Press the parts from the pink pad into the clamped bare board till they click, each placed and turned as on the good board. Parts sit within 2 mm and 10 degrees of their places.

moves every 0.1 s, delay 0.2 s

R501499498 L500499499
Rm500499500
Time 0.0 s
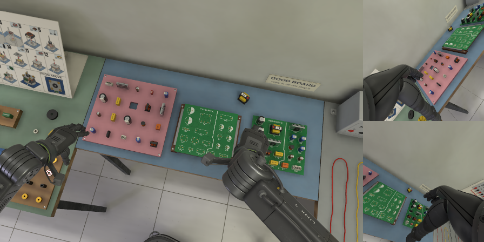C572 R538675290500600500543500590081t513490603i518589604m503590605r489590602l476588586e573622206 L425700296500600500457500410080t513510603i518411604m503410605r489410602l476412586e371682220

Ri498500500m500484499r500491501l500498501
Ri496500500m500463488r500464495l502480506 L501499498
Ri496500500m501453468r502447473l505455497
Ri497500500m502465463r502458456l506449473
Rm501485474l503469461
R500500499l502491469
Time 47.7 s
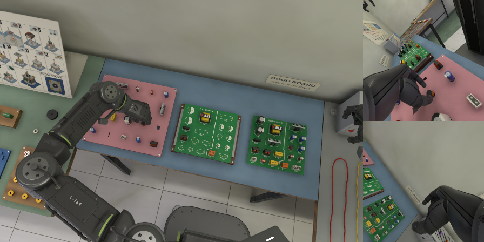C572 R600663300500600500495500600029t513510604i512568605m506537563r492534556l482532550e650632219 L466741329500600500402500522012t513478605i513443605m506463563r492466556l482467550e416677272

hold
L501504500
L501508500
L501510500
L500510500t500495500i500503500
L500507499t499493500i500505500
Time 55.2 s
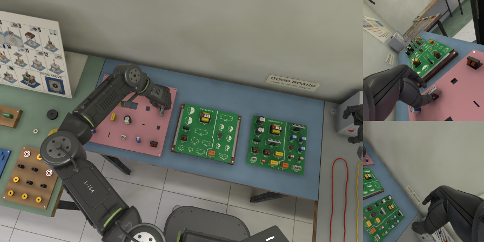C572 R601663300500600500495500600029t513510604i512568605m506537563r492534556l482532550e650632219 L483737342500600500402500521009t513476604i513446605m505464562r492466555l482467550e427679286

L500508500
L500510500
L500510500t500498500i500502500
L500507499t500496500i500504500
L500505499i500504500
Lt500496500i500504500
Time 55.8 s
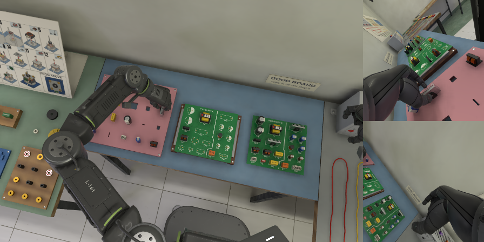C572 R601663300500600500495500600029t513510604i512568605m506537563r492534556l482532550e650632219 L483740342500600500402500521007t513475604i513447605m505464562r492466555l482467550e427680286

Lt500497500i500505500
Lt500498499i500504499
L501499499t500494498i501507497m500500499r500500499l500500499
L501495499t501491498i502509497m500500498r500500498l500500498
L504489498500498500500t501490497i502509497m500500497
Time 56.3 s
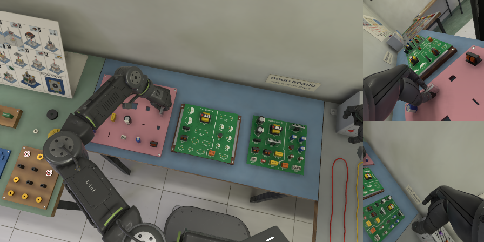C572 R601663300500600500495500600029t513510604i512568605m506537563r492534556l482532550e650632219 L483741342500600500402500521002t513472604i513451605m505464562r492466555l482467550e427680286

L512480497500491500500t501489497i502509497r500500498l501500498
L522472496500482500500t501489496i501511496m500500498r500500498l501499498
L536467495500471500500t501488496i501512495m500500498e494483496
L548466494500462500500t502487496i502513495m500500498r500499498
L558471493500455500500t502486495i503514494m500500498l500499499
